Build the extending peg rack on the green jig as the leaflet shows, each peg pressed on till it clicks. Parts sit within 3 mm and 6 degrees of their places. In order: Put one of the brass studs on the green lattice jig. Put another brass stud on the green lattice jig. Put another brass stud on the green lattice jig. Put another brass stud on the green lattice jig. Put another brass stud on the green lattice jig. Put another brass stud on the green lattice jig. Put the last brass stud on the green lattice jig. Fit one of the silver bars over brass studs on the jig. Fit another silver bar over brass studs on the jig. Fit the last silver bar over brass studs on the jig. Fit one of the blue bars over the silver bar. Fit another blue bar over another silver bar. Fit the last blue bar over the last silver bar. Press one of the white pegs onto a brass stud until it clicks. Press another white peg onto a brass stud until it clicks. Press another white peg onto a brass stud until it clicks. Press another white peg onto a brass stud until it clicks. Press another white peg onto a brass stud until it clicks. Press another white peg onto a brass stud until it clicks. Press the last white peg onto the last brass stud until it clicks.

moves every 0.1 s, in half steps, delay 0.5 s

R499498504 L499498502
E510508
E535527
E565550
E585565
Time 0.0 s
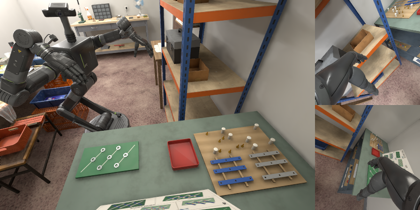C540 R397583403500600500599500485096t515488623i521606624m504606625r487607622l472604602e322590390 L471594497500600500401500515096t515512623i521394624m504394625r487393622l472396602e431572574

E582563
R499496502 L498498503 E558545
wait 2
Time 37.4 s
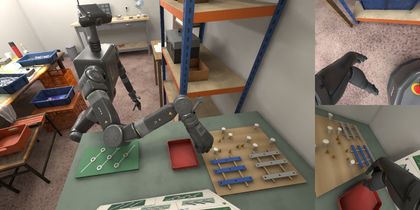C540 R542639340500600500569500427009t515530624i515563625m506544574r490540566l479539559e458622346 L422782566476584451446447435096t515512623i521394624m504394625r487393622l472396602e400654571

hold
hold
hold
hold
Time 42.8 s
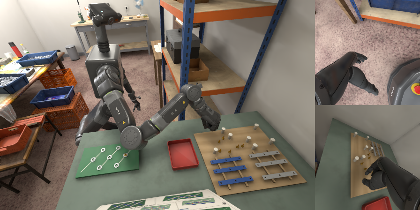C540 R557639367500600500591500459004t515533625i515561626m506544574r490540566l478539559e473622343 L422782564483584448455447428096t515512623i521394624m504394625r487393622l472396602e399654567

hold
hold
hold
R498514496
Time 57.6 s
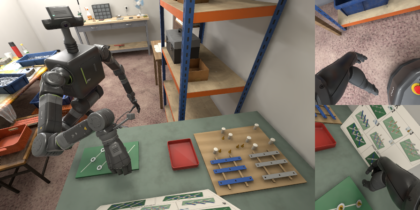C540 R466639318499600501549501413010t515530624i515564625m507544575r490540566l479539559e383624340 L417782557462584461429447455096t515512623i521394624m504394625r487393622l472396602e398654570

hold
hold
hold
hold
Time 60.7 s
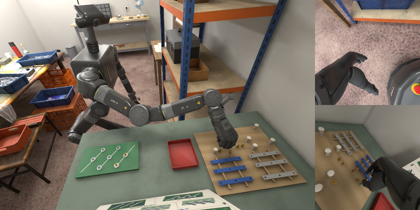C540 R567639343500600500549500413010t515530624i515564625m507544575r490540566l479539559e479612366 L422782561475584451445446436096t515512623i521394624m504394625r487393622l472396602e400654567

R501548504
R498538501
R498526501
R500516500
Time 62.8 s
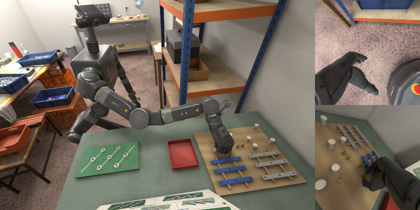C540 R567651345500600500550500413008t515531624i515564625m507544575r490540566l479539559e477618367 L422782561475584451445446436096t515512623i521394624m504394625r487393622l472396602e400654567

Rt500504500i500495500
Rt500504500i501495500
Rt501500500i500497500
Ri500498499m500500499
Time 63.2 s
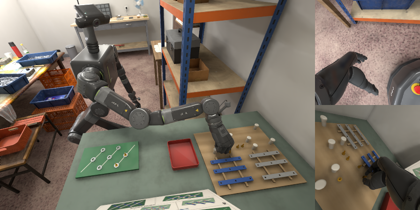C540 R567651345500600500550500413001t515536624i516559626m507544575r490540566l479539559e477618367 L422782561475584451445446436096t515512623i521394624m504394625r487393622l472396602e400654567

R500494500t500500499m500500498r500501499l500500499
R500488500
R500478500t500502499
R497472500r500500499
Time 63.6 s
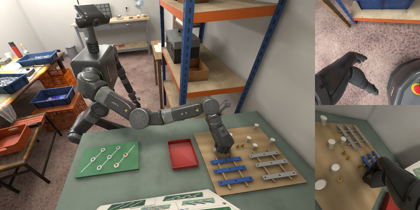C540 R567651345500600500550500413000t515538625i516555626m507544575r490540566l479539559e477618367 L422782561475584451445446436096t515512623i521394624m504394625r487393622l472396602e400654567

R493456500500498500500
R481444501500492500500
R450448507500482500500
R414466511500474500500m500500499
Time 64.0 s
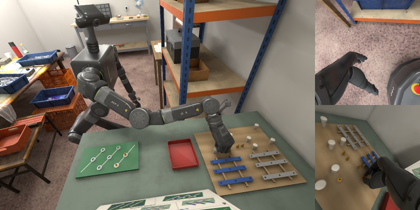C540 R568650345500600500550500413000t515537624i516555626m507544573r490541565l478539558e477617367 L422782561475584451445446436096t515512623i521394624m504394625r487393622l472396602e400654567

R389486515501466502500e406548413
R379494517501462502500e395540411
R375498520501462502500t500501500e389528418
R377500521501462502500e387518424
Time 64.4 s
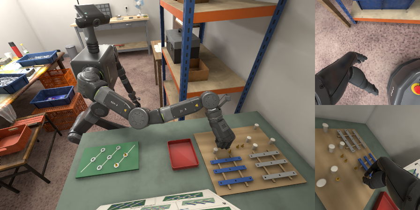C540 R566643345500600500551500414000t515537624i516555626m507544573r490540564l478539558e477615365 L422782561475584451445446436096t515512623i521394624m504394625r487393622l472396602e400654567

R383498520501464502500e390502432
R391500518501466502500
R406500514501472502500
R425500513502478503500
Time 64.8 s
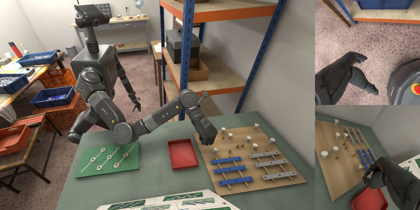C540 R545639348500600500569499428000t515537624i516555626m507544572r490540564l478539558e462623350 L422782561475584452445447436096t515512623i521394624m504394625r487393622l472396602e400654567

R454500509502486503500
hold
hold
hold
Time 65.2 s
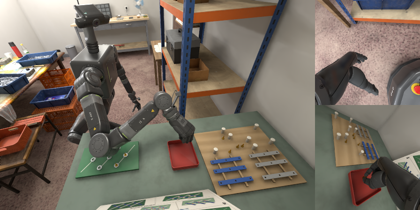C540 R524638352501600499584499445000t515537624i516555626m507544572r490540564l478539558e441625337 L422782561475584451445447436096t515512623i521394624m504394625r487393622l472396602e400654567

hold
hold
hold
R503500500
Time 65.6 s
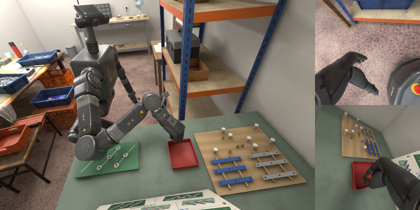C540 R516638353500600500588500453000t515537624i516555626m507544572r490540564l478539558e430622332 L422782561475584452445447436096t515512623i521394624m504394625r487393622l472396602e400654567

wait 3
R501500502 B499502497
B495508486
B489518470
B483527455
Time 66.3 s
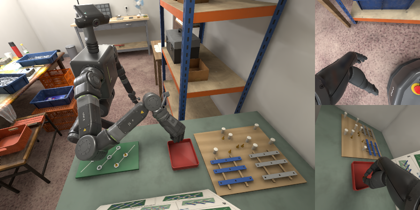C540 R516639353500600500588501452000t515537624i516555626m507544572r490540564l478539558e430622332 L422782561475584452445447436096t515512623i521394624m504394625r487393622l472396602e400654567

B479536441
R497494505 B476542432
B474545427
B474544427
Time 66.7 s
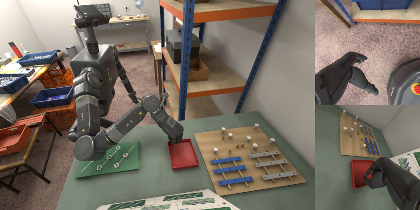C540 R512639351499600501587501450000t515537624i516555626m507544572r490540564l478539558e428622333 L423782562474584452443447437096t515512623i521394624m504394625r487393622l472396602e401654568

B477541432
B480535442
B484528454
B489519469
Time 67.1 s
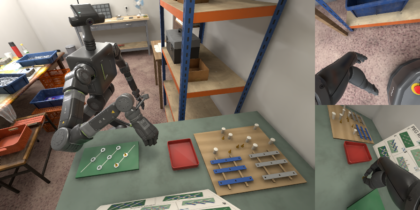C540 R483639350500600500577501436000t515537624i516555626m507544572r490540564l478539558e400622343 L431782572466584457433447448096t515512623i521394624m504394625r487393622l472396602e410654580

B495508486
hold
hold
hold
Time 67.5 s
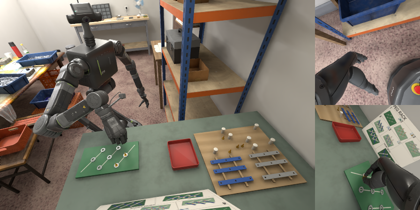C540 R451638353500600500564500423000t515537624i516555626m507544572r490540564l478539558e367622363 L442782580459584464425446462096t515512623i521394624m504394625r487393622l472396602e423654593

hold
hold
hold
hold
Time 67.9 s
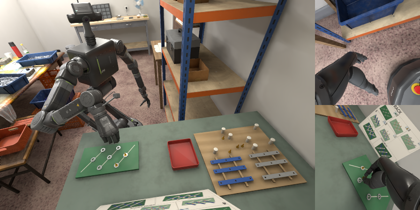C540 R445639353500600500560501420000t515537624i516555626m507544572r490540564l478539558e358622370 L445782582457584466423446464096t515512623i521394624m504394625r487393622l472396602e428654596

hold
R499516497
R496534495
R496542495
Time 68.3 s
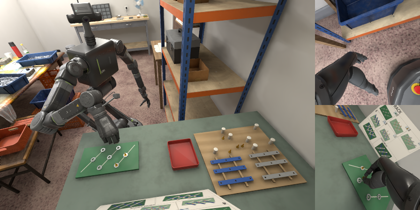C540 R445639354500600500561500420000t515537624i516555626m507544572r490540564l478539558e358622369 L445782581457584466423447464096t515512623i521394624m504394625r487393622l472396602e428654596

R499538497
R503530499
R502524501
Ri500499500
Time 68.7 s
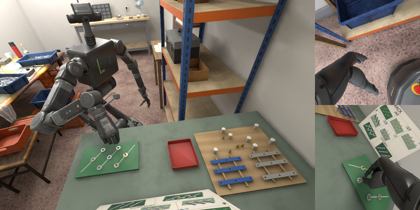C540 R445641353500600500561501420000t515537624i516555626m507544572r490540564l478539558e358622370 L445782581457584466423447464096t515512623i521394624m504394625r487393622l472396602e428654596

hold
Rt500502500
hold
hold
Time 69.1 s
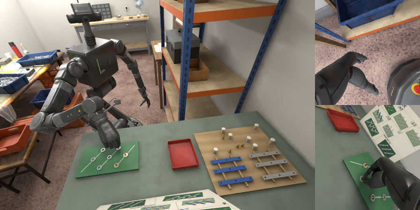C540 R444648353500600500561501420000t515537624i516555626m507544572r490540564l478539558e355625371 L445782581457584466423447464096t515512623i521394624m504394625r487393622l472396602e428654596

R502502501i500498499
R502506501
hold
R503506499
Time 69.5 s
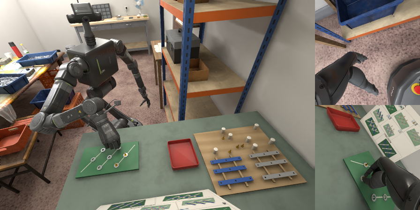C540 R444648353500600500560500420000t515538624i516555626m507544572r490540564l478539558e354625371 L445782581457584466423447464096t515512623i521394624m504394625r487393622l472396602e428654596

R503504499
R502506501
hold
hold
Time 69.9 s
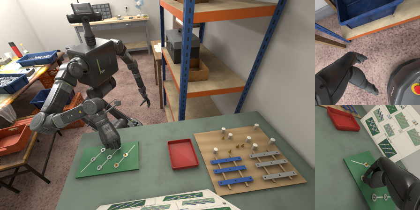C540 R444649353500600500561500420000t515538625i516555626m507544572r490540564l478539558e354625371 L445782581457584466423447464096t515512623i521394624m504394625r487393622l472396602e428654596

R501500498
hold
hold
Rt500501500i500499500
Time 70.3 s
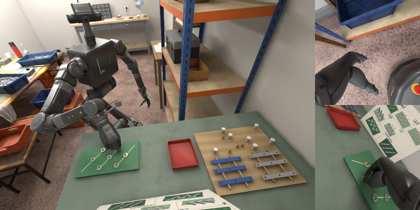C540 R444650353500600500561500420000t515538625i516555626m507544572r490540564l478539558e354626372 L445782581457584466423447464096t515512623i521394624m504394625r487393622l472396602e428654596

Rt500501500i500501500
Rt500499500
Rt500498500i500502500
Rt500497500i500503500
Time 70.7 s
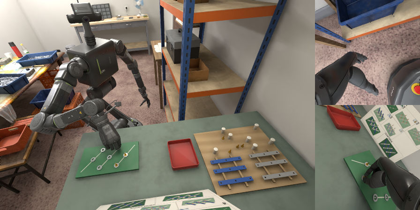C540 R444650353500600500561500420000t515538625i516555626m507544572r490540564l478539558e354626372 L445782581457584466423447464096t515512623i521394624m504394625r487393622l472396602e428654596

Rt500496500i499504500
Rt500494500i499507500m500500501r500500501l500500501
Rm500500502
Rr500500501
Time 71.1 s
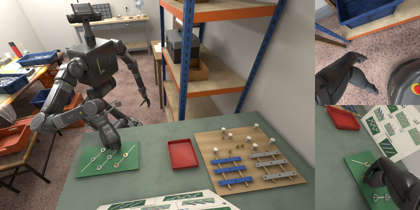C540 R444650353500600500561500420000t515537625i516555626m507544572r490540564l478539558e354626372 L445782581457584466423447464096t515512623i521394624m504394625r487393622l472396602e428654596

Rr500500501
hold
hold
R502488501
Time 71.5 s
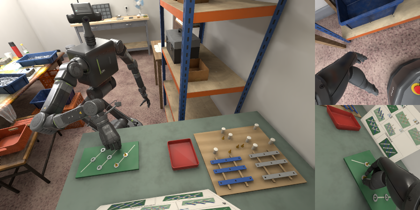C540 R444650353500600500561500420005t515532625i515561625m507544573r490540565l478539559e354626372 L445782581457584466423447464096t515512623i521394624m504394625r487393622l472396602e428654596

R502466501
R502446501
R501438498
R501450498
R501472498
hold
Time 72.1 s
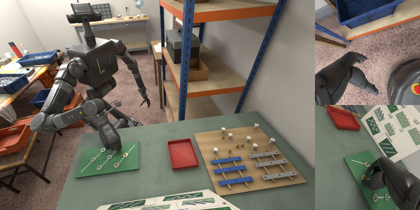C540 R444650353500600501560501420008t515530625i515563626m507544574r490540566l478539559e354626372 L445782581457584466423447464096t515512623i521394624m504394625r487393622l472396602e428654596

R502498501
hold
R505498496
R518500476500506500500
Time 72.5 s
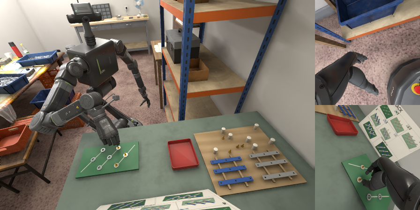C540 R444640353500600500561500420008t515530625i515563626m507544574r490540566l478539559e357622370 L445782581457584466423447464096t515512623i521394624m504394625r487393622l472396602e428654596

R534500452500512500500
R549500433500518500500
R556500421500520500500
R552500428498518499500
R542500441498516499500
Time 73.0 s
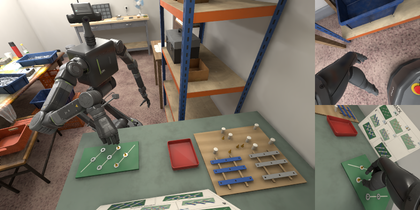C540 R444639352500600500560501420008t515530625i515563626m507544574r490540566l478539559e357622369 L445782581457584466423447464096t515512623i521394624m504394625r487393622l472396602e428654596

R524498465
R511498485
hold
hold
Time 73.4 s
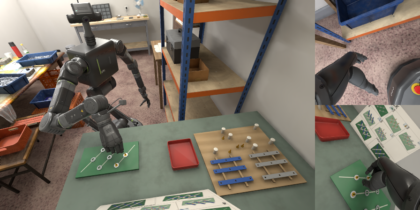C540 R452639342500600501552501415008t515530625i515563626m507544574r490540566l478539559e368624369 L445782581457584466423447464096t515512623i521394624m504394625r487393622l472396602e428654596

hold
B503499502
B511496510
B522492521
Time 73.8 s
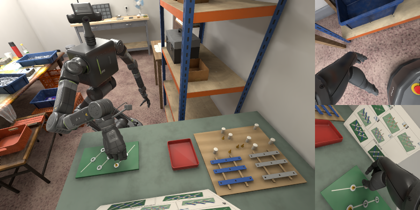C540 R457639334500600501546501411008t515530625i515563626m507544574r490540566l478539559e376624369 L445782581457584466423446464096t515512623i521394624m504394625r487393622l472396602e428654596

B534487532
B545484540
B553481548
B559480554
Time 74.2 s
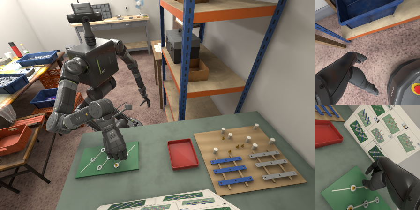C540 R458638334500600500547500412008t515530625i515563626m507544574r490540566l478539559e376624369 L445782581458584466423447464096t515512623i521394624m504394625r487393622l472396602e428654596

B562479557
B564479558
B563479558
R503500500 B558480553
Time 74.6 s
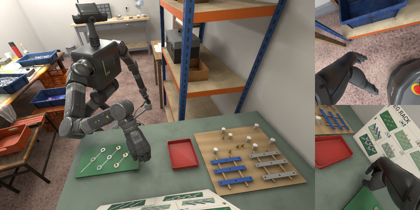C540 R486639331500600500555500417008t515530625i515563626m507544574r490540566l478539559e397624360 L449782576461584462427447457096t515512623i521394624m504394625r487393622l472396602e430654590

B552482548
B544485540
B533488531
B521492520
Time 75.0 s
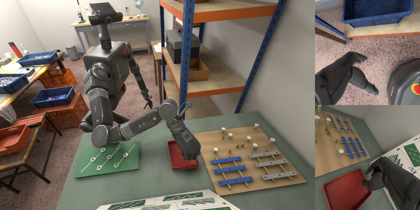C540 R534639333500600500568500427008t515530625i515563626m507544574r490540566l478539559e440624347 L456782568468584456435447445096t515512623i521394624m504394625r487393622l472396602e435654580

B510496510
hold
hold
hold
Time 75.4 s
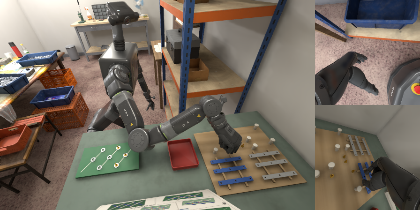C540 R569639339500600501576501435008t515530625i515563626m507544574r490540566l478539559e479624342 L463782564473584453443446438096t515512623i521394624m504394625r487393622l472396602e441654571

hold
hold
hold
hold
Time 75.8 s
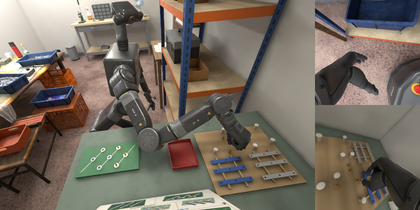C540 R578639342500600500579500438008t515530625i515563626m507544574r490540566l478539559e489624341 L464782563475584452445447436096t515512623i521394624m504394625r487393622l472396602e442654569

R502520506
R504542512
R504558512
R502550506
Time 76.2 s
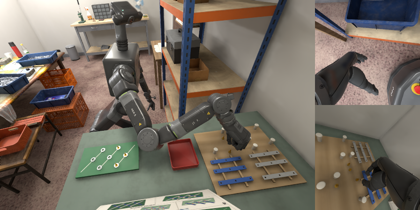C540 R578639342500600500579500438008t515530625i515563626m507544574r490540566l478539559e489624341 L464782563475584452445447436096t515512623i521394624m504394625r487393622l472396602e442654569

R501540502
R500528500
R500516500
hold
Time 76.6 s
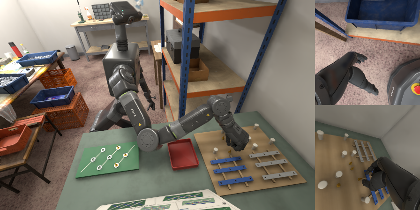C540 R578642343500600500579500438008t515530625i515563626m507544574r490540566l478539559e488625342 L464782563475584452445447436096t515512623i521394624m504394625r487393622l472396602e442654569

hold
hold
Rt500506500i500495500
hold
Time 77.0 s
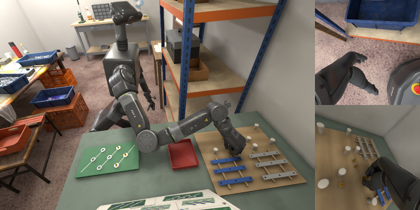C540 R579651344500600500579500438008t515530625i515563626m507544574r490540566l478539559e486628342 L464782563475584452445447436096t515512623i521394624m504394625r487393622l472396602e442654569

Rt500506500i501494500
Rt500506500i501494500
Rt500505500i501494500
Rt500506500i501494500
R501496502t500502499i500498499l501500500
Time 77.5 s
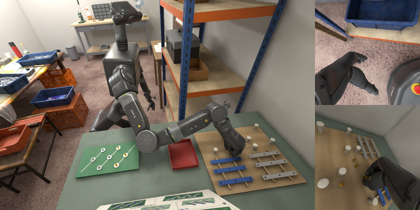C540 R578652344500600500579500438005t515533625i515561626m507544574r490540566l478539559e486629342 L464782563475584452445447436096t515512623i521394624m504394625r487393622l472396602e442654569

R501490502i500498499m500500499r500500499
R501484502l501500499
R500478500t500504500i500499500l500500499
R498466501500498500500
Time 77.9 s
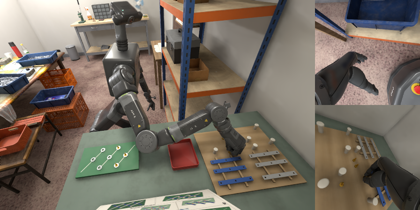C540 R578651344500600500579500438000t515538625i516555626m507544574r490540566l478539559e486629342 L464782563475584452445447436096t515512623i521394624m504394625r487393622l472396602e442654569

R497454502i500499500
R479448513500494500500t501505499
R453456527500486500500t501504499
R431468538500482500500
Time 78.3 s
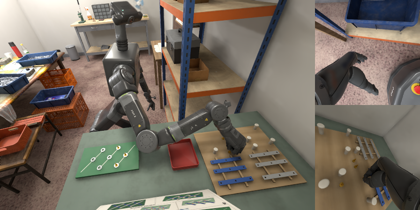C540 R579650344500600500579500438000t515539625i517550625m507544573r490540565l479539559e487628342 L464782563475584452445447436096t515512623i521394624m504394625r487393622l472396602e442654569

R425484543501480502500
R431494541500482503500l500500501
R442500536500486503500
R459500525501490502500
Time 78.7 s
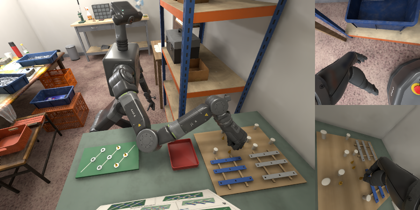C540 R576642345500600500580500440000t514541625i516552626m507544573r490540565l479539558e487626341 L464782563475584452445446436096t515512623i521394624m504394625r487393622l472396602e442654569

R479500513
R495500504
hold
hold
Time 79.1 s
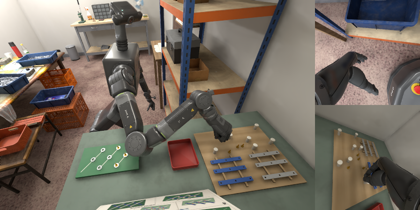C540 R563638353500600500587500451000t515541625i516552626m507544573r490540565l478539559e477624336 L464782563475584451445447436096t515512623i521394624m504394625r487393622l472396602e442654569

Rt500503499
hold
hold
Rt501503499
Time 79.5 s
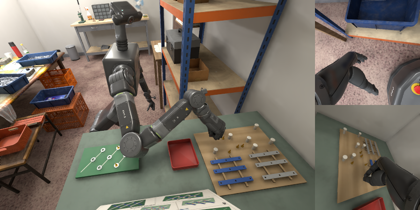C540 R559639355500600500589500454000t515541625i516552626m507544573r490540565l478539559e473623334 L464782563475584452445447436096t515512623i521394624m504394625r487393622l472396602e442654569

Ri501498500l501500500
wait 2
Ri500497499l500500499
R506500498
R525500487500506500500t500499499i499501500
R547500473500512500500t500492499i499508500m500500501r500500501l500500501
R570500461500518500500t500489499i498513500
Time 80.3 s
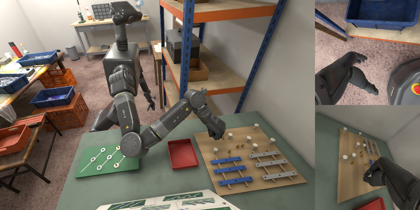C540 R559639355500600501589501453000t515541625i517553626m507544573r490540565l479539559e473623334 L464782563475584452445447436096t515512623i521394624m504394625r487393622l472396602e442654569

R580502456497520500500i499510500
R575512460497518500500t500495500
R559524466499516498500
R536534478
R519532489499506498500
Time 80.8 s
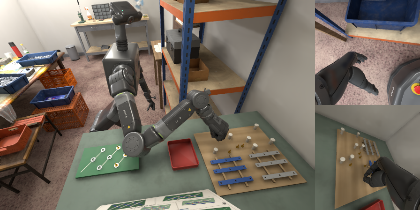C540 R561639354500600501588501452000t515540625i516553626m507544573r490540565l479539558e476624335 L464782563475584452445447436096t515512623i521394624m504394625r487393622l472396602e442654569

R506522495i500500499
R503508500
hold
hold
